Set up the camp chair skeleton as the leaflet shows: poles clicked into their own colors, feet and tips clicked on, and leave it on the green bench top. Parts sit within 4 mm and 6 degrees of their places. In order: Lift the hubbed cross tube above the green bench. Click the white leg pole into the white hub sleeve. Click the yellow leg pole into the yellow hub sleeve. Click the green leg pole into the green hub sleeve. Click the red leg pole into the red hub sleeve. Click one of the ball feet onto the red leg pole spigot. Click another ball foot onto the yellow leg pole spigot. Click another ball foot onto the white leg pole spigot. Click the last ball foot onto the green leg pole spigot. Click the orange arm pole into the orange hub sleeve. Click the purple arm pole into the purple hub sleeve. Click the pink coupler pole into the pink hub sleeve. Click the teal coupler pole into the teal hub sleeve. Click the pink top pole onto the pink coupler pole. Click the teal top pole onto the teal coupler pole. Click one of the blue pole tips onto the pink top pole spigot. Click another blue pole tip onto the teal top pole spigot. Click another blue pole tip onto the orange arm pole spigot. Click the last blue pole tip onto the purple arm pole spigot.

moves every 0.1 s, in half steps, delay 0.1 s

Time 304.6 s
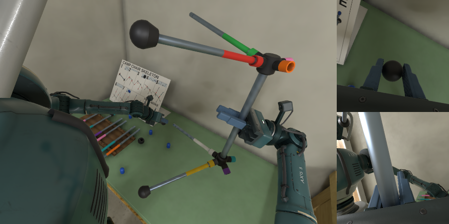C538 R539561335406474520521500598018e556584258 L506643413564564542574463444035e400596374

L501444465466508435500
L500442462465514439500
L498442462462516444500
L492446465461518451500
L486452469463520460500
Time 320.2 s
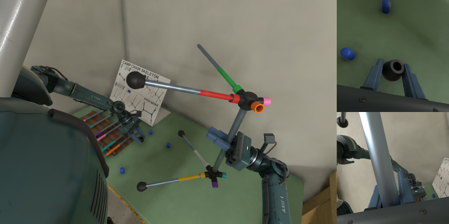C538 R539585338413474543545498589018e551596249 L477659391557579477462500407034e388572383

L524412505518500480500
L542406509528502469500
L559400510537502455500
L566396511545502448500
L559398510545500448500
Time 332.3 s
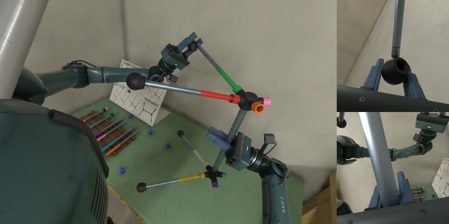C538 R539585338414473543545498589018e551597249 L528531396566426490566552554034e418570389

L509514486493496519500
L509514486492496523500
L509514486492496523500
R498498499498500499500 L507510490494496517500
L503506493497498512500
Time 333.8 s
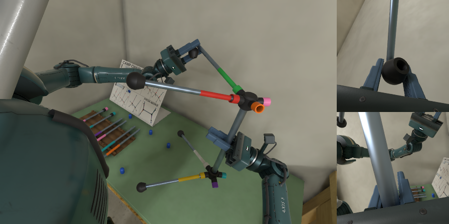C538 R539585338414474543545499589018e551597248 L530536392581441498551569552034e410570389

L479496525
L478488538499500497500
L481482540493500492500
L486482533485500486500
L495482524473500478500
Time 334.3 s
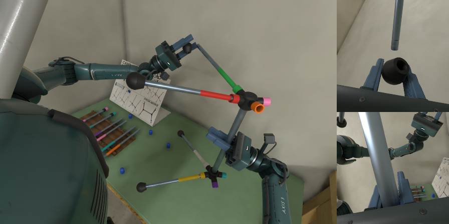C538 R539585338414474543545499589018e551597248 L525533400578437502555569548034e408569389

L500486518464500469500
L503488517457500464500e550542488
L503488517455500463500e552542485
L503488517456500462500
L505492513457500464500
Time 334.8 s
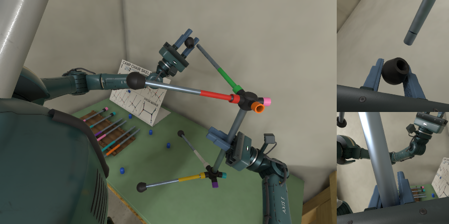C538 R539585338414474543545499589018e551597248 L525529405555422528576562522034e420580385

L505496504466498473500
L504498495476500480500
L504500491487500490500
L505500489
hold
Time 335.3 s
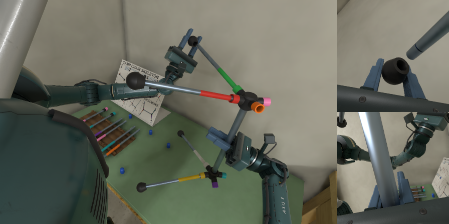C538 R539585338414474543545499589018e551597248 L527529405543421544584553512034e429586381

hold
hold
L501500498
L502500496
L506498492
L507500490
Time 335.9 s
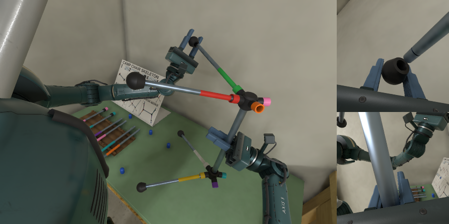C538 R539585338414474543545499589018e551597248 L528529403543421544584553512034e430586381

L506502487
L505502485
L504502486
L504502491
hold
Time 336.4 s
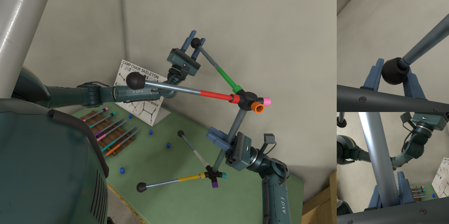C538 R539585338414474543545499589018e551597248 L529529400543421544584553512034e432587380

hold
hold
L499500497
L500500496
L501502494
L502504492
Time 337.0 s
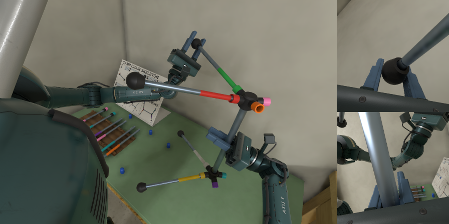C538 R539585338414474543545499589018e551597248 L529530399543421544584553512034e432587380

L502504492
R500498500502500501500 L503502495
L502502496
hold
hold
hold
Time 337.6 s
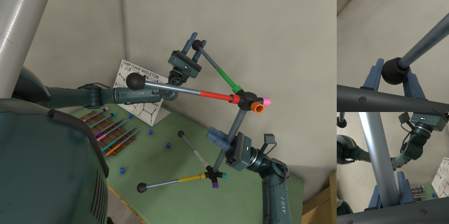C538 R539585338414474543545499589018e551597249 L530530398543421544584553512034e432588379

L500500500500500500517
hold
hold
L498500499
L497500501
L497502507
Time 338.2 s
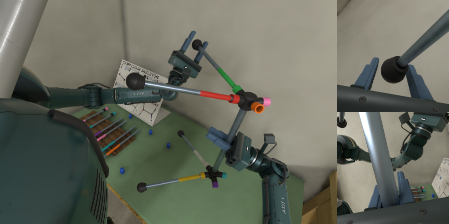C538 R539585338414474543545498589018e551597249 L530530398543421544584553512051e432588379

L492504516503500499500
L489506523508500502500
L487504527517500506500
L489496515532498513500
L491488500547498518500
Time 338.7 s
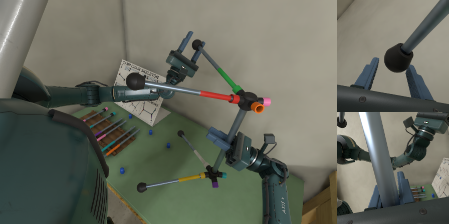C538 R539585338414474543545498589018e551597249 L527532403545419536583554517051e427584382

L495486491555498519500
L497486488557498520500
L498488486558498523500
L495488487558498523469e471434524
L496490489552498520500
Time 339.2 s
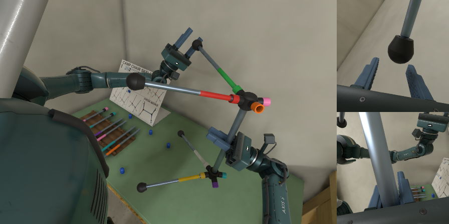C538 R539585338414474543545498589018e551597249 L527529401559419500573553543051e420574388

L498494490541498515500
L500498491524500509500
L501500494511500505500
L501502494
L501504494
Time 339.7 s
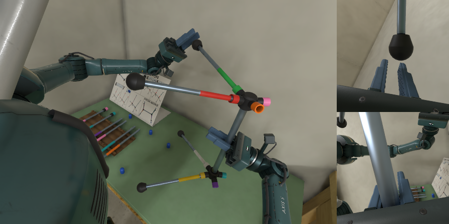C538 R539585338414474543545498589018e551597249 L526528399568431477566545560020e416564390

L503506495
L504506491
L504510486
L505512485
L508514484499500502500
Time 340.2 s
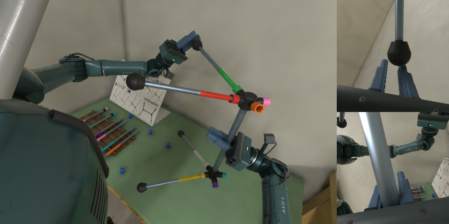C538 R539585338414474543545498589018e551597249 L527530396568431477566545560020e417565390

L509516482499500506500
L512520479496498514500
L513522477492498521500
L515526474491498524500
L516528472492498525500
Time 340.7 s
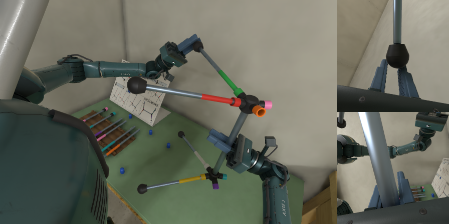C538 R540586337414473543546498589018e551597248 L528531395573435482561552560020e414565390

L516528472494500522500
L514528476496502518500
L513526477
hold
hold
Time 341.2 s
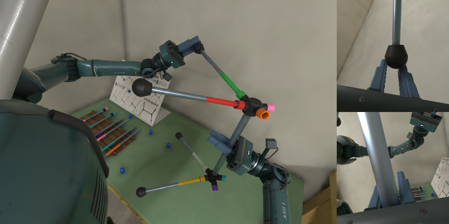C538 R540587337415473545547499589018e550598247 L529533393581443488552562559021e410565390

L509520482501506507507
L507516486
L502506496
L498496508
L494488517
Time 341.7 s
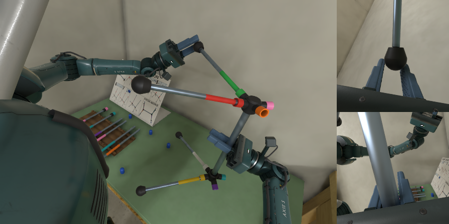C538 R540586338414473544546499589018e551597248 L529532394582445486552563558030e409563390

L492482523
L491482520500500500497
L492490512
R500498500 L488502507
L479512508499500502500
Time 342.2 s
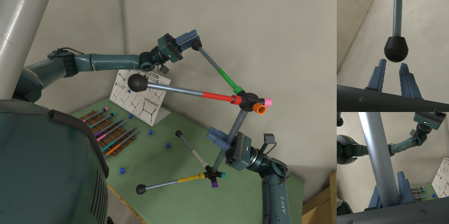C538 R539585338414474543545498589018e551597249 L527529398583445486552563558026e408561391

L465524512493500501500
L455530521483498499500
L459532536464498496503
L467530551445498494500
L473528560435496493500e480520491
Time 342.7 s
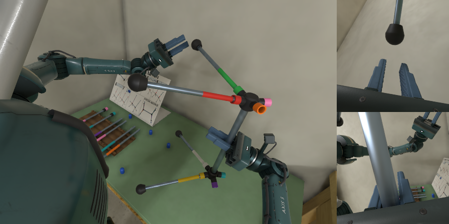C538 R539585338414474543545498589018e551597249 L517537406582443501552575541029e399564388

L476532564428494492500e482516491
R499498502496504500500 L474542563427492494500
R502500505487510498500 L471558561427490496500
R505498509477520498500 L468576558428486499500
R505496513469526496500 L464594554428482501500
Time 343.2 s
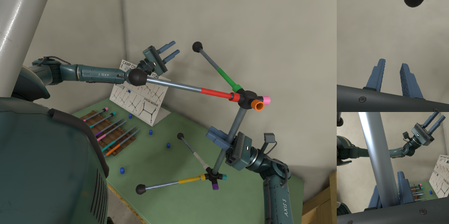C538 R539585339416478549550504587018e551597246 L511548421578452539554584496029e395568386

R501486516465528494500e528478440 L461604550429480504500
R500474520464530492500 L459610549429478506500
R501466521462530491500 L457614539430478507500
R501466521462528491500 L453614524432478508500
R500470520462528491500 L447614504438478510500e482486496
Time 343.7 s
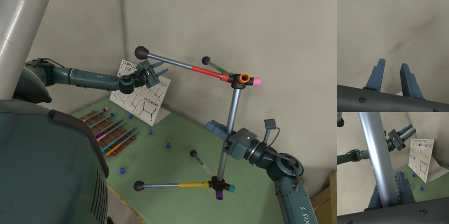C538 R540580344432505573572527564018e559590233 L500576433569492572555570455029e389569384

R500478520464530492500 L444610487443478513500e482484496
R500488518464530492500 L440612476443476513500
R500496518462528491500 L439618471440476514500
R499506515462528491500 L438618468439476516500
R499514515462528491500 L434616462439476516500
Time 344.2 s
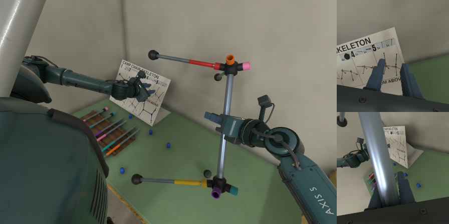C538 R540577350458540581588538527018e569563231 L483609427548546575561544434029e384566383

R500524513462528491500 L433604446441476516500
R501528512464528492500 L433590431443476517500
R501538512464528492500 L432578415442478519500
R501546512462528491500 L430568400441478521500
R501554512462528491500 L430560396444478520500
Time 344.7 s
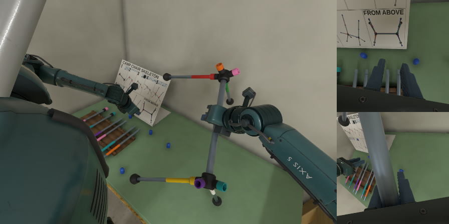C538 R540586354482569570594534491018e569548243 L465633408524585547570519431029e380564381

R502562510462530491500 L429560393444478520500
R500568509462530491500 L433558395444478520500
R498572508462528491500 L438550402449480520500
R497580507462528491500 L452538424460484514500
R497584507462528491500 L469526450473488509500
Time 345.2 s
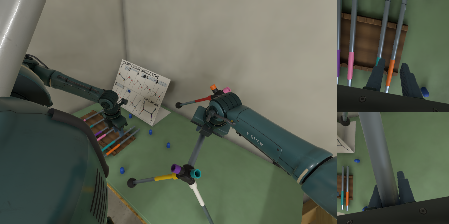C538 R540606356504590543588517455018e563546263 L448646382503600506581502441029e377563380

R497582507466524493500 L483512474487494505500
R497576505472520493500
R499556502482512496500 L500500500
R500534500493506497500
R500514500
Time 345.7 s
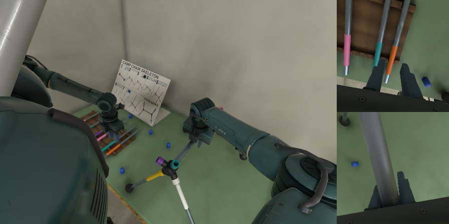C538 R539623358513597521580502440018e554552277 L446648379500600500582500443029e376563379

hold
R500500500
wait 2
R500500500
R500502500
R500506500
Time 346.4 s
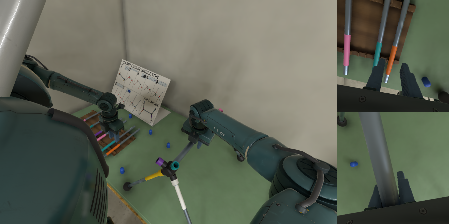C538 R539624358513597521580502440018e554553277 L446648379500600501582500443029e376563379

R500510500
R500510500498500499500
R500508500
R500508500
R500498500500500500500
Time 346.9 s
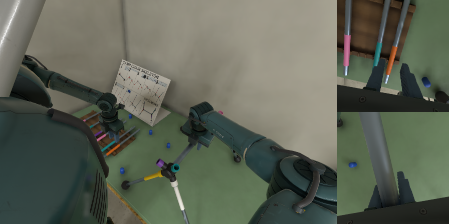C538 R539626358514597521580502440018e554554277 L446648379500600501582500443029e376563379

hold
R500498500
hold
hold
hold
R500500500498500499518
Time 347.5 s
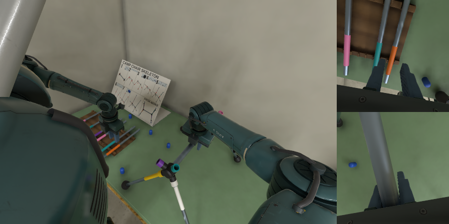C538 R539626358514597521580502440018e554554277 L446648379500600501582500443029e376563379

hold
hold
hold
R496498498502500505500
R489496499507500514500
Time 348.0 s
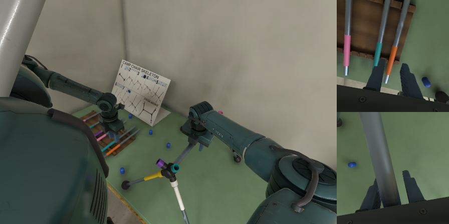C538 R539626358514597520580501440036e554554278 L446648379500600501582500443029e376563379

R482492500513498528500
R473486501518498542500
R470482499523496553500
R466480497527494559500
R468476498528492562500
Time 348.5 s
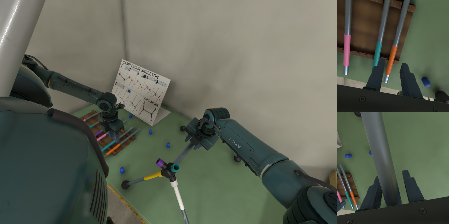C538 R532622357475589538573543446036e561562264 L446648379500600501582500443029e376563379

R470474497530492563500
R477474498529492560500
R479476497529490556500
R484480497525490545500
R488488497518494533500
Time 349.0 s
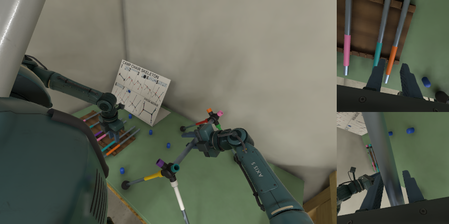C538 R526616357434553552543585468036e560580253 L446648379500600501582500443029e376563379

R492492498512496521464
hold
hold
hold
hold
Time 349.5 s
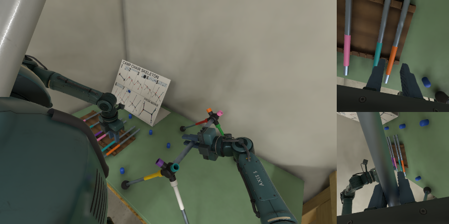C538 R525615356428544554535590474018e558584253 L446648379500600501582500443029e376563379

hold
hold
R498500499
R498504499
R500508500
R501510498
R501512498
R501514498
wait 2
L500514500
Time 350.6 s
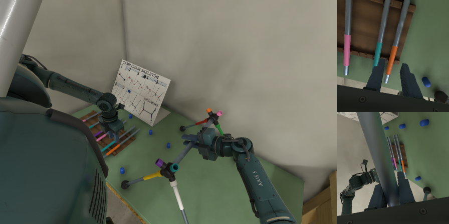C538 R525615356428544554535590474018e558584253 L446648379500600501582500443029e376563379

R501516498 L500530500
R501518498 L501548498
L501560498499502502500
L501558498
L499548502
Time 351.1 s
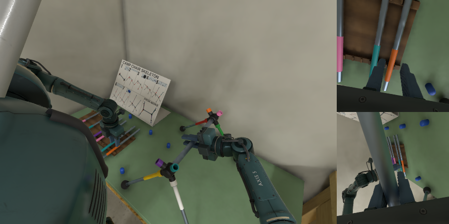C538 R525615356428544554535590474018e558584253 L446659378500600500582500442029e380570380

L499532502
L500520500500500500471
L502508501
hold
hold
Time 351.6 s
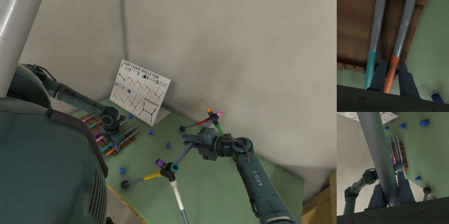C538 R525615356428544554535590474018e558584253 L446665378500600500582500442017e381572379

hold
hold
L502498501
L502488501
L502474501
L507450503500498496500
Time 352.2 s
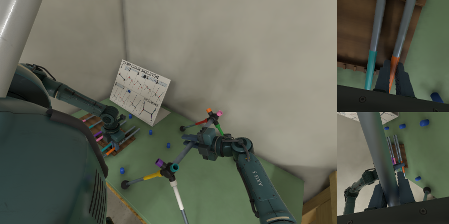C538 R525615356428544554535590474018e558585253 L446662378500600500582500442011e380571380

L519432507502496490500
L544432514508490477500
L571444523513484464500
L595452532516478452500
L608456538518474444500
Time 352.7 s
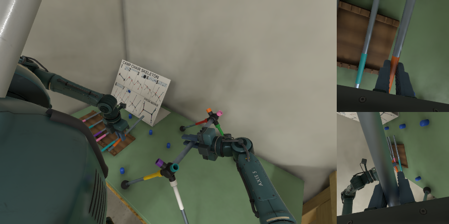C538 R525615356428544554535590474018e558585253 L457647382520598508585487450011e377565379

L615456542520472439500
L619452543522472435500
L615450542522474435500
L610450539521474437500
L608452538520474439500
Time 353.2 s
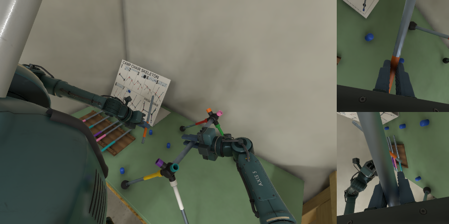C538 R525615356428544554535590474018e558585253 L487635392563570534577448464011e380572379

L605452539521472441500
L605450541522472440500
L596452537520474443500
L569464526514480456500
L542480518509486471500
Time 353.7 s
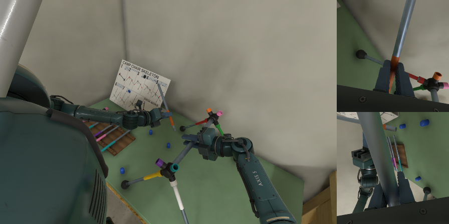C538 R525615356428544554535590474018e558585253 L514621402577524559550419468011e395598370

L520492509
L508500502502498496500
L502500501
hold
hold
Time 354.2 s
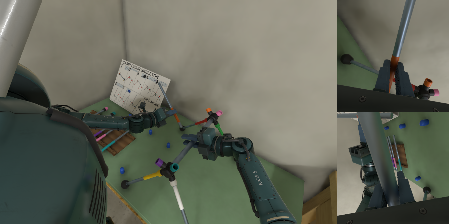C538 R525615356428544554535590474018e558585253 L517619404576515563543416468011e401605365

hold
L504502502
hold
L504502502
hold
L501502503
hold
L505496503
L514486507
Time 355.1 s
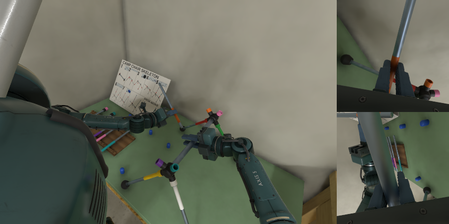C538 R525615356428544554535590474018e558585253 L518619404576515563544416468011e401605365

L528470511
L541452515
L553438519
L559432521
L559432521502500501500
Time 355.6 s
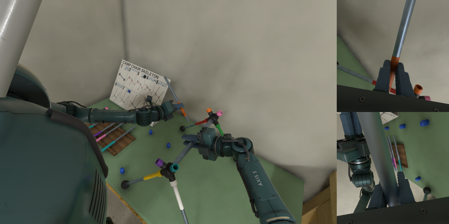C538 R525615356428544554535590474018e558585253 L527608408576515563543416468011e413601371

L558432523
L555438519
L548452512499500502500
L537472502
L523490498
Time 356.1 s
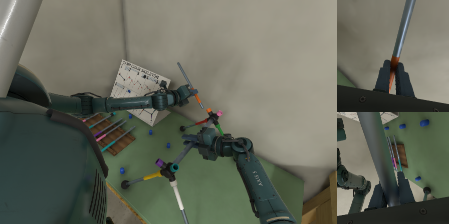C538 R525615356428544554535590474018e558585253 L540593412576515563544417467011e425596375

L512500497
hold
hold
hold
L504502497
L505506494500502500500
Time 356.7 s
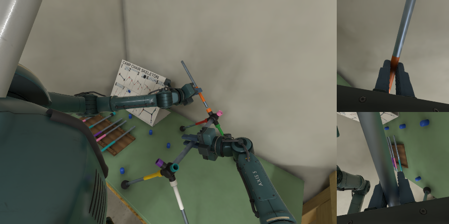C538 R525615356428544554535590474018e558585253 L544591411576515564544417467011e428595375

L507510490
L510512489
L509510491
L508508493
L504504495
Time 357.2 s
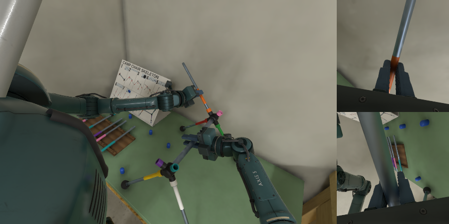C538 R525615356428544554535590474018e558585253 L545593409576515563544417466011e429596374

hold
hold
L504502497
L505504494
L510510487
L516514481
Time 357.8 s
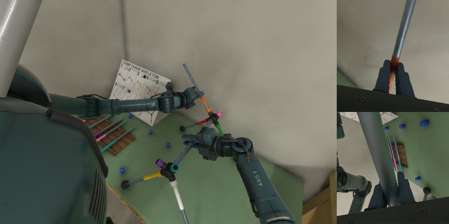C538 R525615356428544554535590474018e558584253 L546594407576515563544417466011e430597373

L517516479498502499500
L515516478
L513514482
L513516482497504501500
L512516484
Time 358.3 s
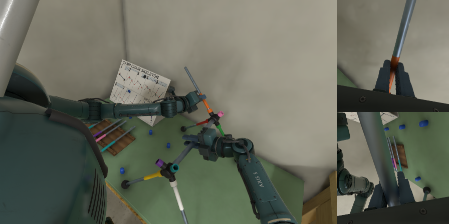C538 R526615356429544555535590474018e558585252 L548596404576514564544416467011e433599370

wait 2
L505510489
L503508495
L498504499497502501500
L495500502499500502517
R496518503 L495500502
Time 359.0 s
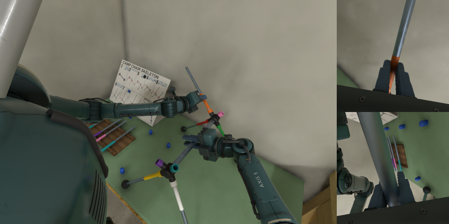C538 R526615356428544554535590474018e558585252 L549596404576515563543416467011e433599371

hold
hold
L498502504
L493500497
L481500489
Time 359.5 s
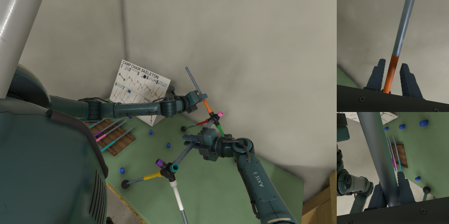C538 R526615356428544554535590474018e558584252 L548596404576515563544417467028e431599371

L463498480501502498500
L448496480504506497500
L430496498509514495500
L415498521513522491500
L404504539517530488500
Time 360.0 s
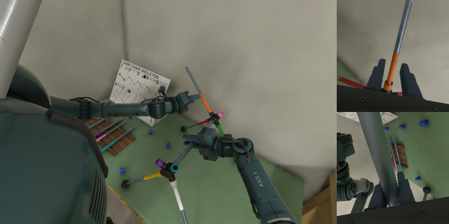C538 R526615356428544554535590474018e558584252 L534594401581510558539417460028e412598374

L399512541518536491500
L399530527514540502500
L400552510510542516500
L402570496507544528500
L403580489502542534500
